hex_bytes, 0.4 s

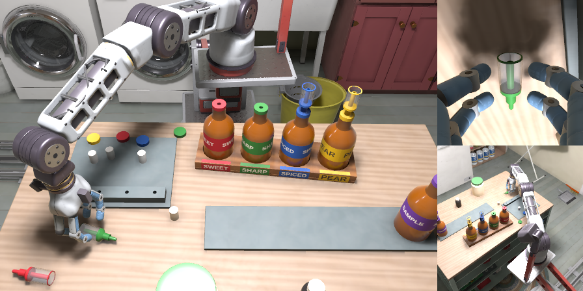R -301 812 505, 12 99 -3, 29 0 96, 39, tips 18 -28 147, 18 27 147, -18 28 147, -18 -28 147. Base. Camera 862, 1 73 68, 100 -1 0

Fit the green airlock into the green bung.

7F180395F800800800C488008458018007B68018007BF801800849802800800800
